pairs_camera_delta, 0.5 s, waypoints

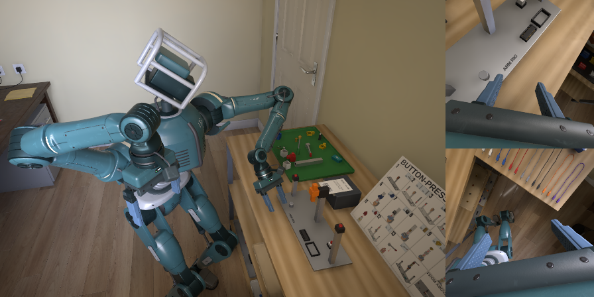R -147 124 686, 4 83 56, -57 48 -67, 110. L 218 223 1195, 39 92 4, -80 36 -48, 61. Base. Camera 916, -4 -83 -56

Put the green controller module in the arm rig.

R: position x=+0 y=+0 z=+0 | L: position x=-9 y=-94 z=+118 rotation rx=+9.5 ry=+26.5 rz=+21.2 | base forward=+0 left=+0 turn_left=+0.0
